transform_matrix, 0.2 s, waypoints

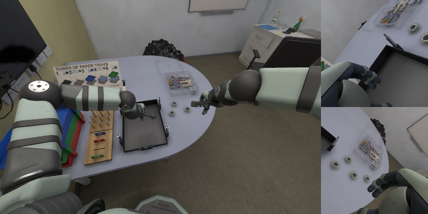R 503 -98 309, 0 0 -100, 100 10 0, 30, tips 13 18 105, 20 60 105, 5 61 105, -9 34 55. L 535 194 149, 6 -3 -100, -97 -22 -6, 36, tips 13 -15 104, 20 -64 105, 6 -64 105, -8 -34 55. Base. Camera 132 16 706, 65 12 -75, 19 -98 0
right matrix: -0.099 0.995 -0.002 0.503 0.995 0.099 -0.004 -0.098 -0.004 -0.003 -1.000 0.309; gripper: 0.030; thumb: 0.013 0.018 0.105; index: 0.020 0.060 0.105; middle: 0.005 0.061 0.105; ring: -0.009 0.034 0.055
left matrix: 0.222 -0.973 0.064 0.535 -0.974 -0.224 -0.026 0.194 0.040 -0.056 -0.998 0.149; gripper: 0.036; thumb: 0.013 -0.015 0.104; index: 0.020 -0.064 0.105; middle: 0.006 -0.064 0.105; ring: -0.008 -0.034 0.055
base: 0.000 0.000 0.000

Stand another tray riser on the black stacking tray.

right matrix: -0.099 0.995 -0.002 0.503 0.995 0.099 -0.005 -0.099 -0.004 -0.003 -1.000 0.309
left matrix: 0.273 -0.960 0.056 0.545 -0.961 -0.275 -0.025 0.251 0.039 -0.047 -0.998 0.142; thumb: 0.012 -0.015 0.104; middle: 0.005 -0.064 0.105
